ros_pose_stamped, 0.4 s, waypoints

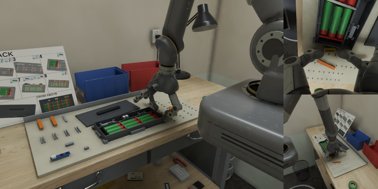R 463 -45 32, 8 0 -100, 99 8 8, 38, tips 0 -31 158, 30 125 157, 0 30 160, -30 125 157. Base. Camera -79 515 436, 71 -59 -39, -64 -77 1
pose: {position: {x: 0.4625, y: -0.0451, z: 0.0322}, orientation: {x: 0.679, y: 0.733, z: 0.029, w: 0.027}}
gripper: {position: 0.0380}
thumb: {thumb_x: 0.0000, thumb_y: -0.0314, thumb_z: 0.1575}
index: {index_x: 0.0303, index_y: 0.1250, index_z: 0.1565}
middle: {middle_x: 0.0000, middle_y: 0.0299, middle_z: 0.1599}
ring: {ring_x: -0.0303, ring_y: 0.1245, ring_z: 0.1571}
base: {forward: 0.0000, left: 0.0000, turn_left: 0.000}

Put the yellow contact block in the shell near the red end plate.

pose: {position: {x: 0.4638, y: -0.0462, z: 0.0282}, orientation: {x: 0.679, y: 0.733, z: 0.029, w: 0.027}}
gripper: {position: 0.0395}
thumb: {thumb_x: 0.0000, thumb_y: -0.0315, thumb_z: 0.1580}
index: {index_x: 0.0303, index_y: 0.1249, index_z: 0.1566}
middle: {middle_x: 0.0000, middle_y: 0.0306, middle_z: 0.1598}
ring: {ring_x: -0.0303, ring_y: 0.1252, ring_z: 0.1570}
base: {forward: 0.0002, left: 0.0000, turn_left: 0.000}
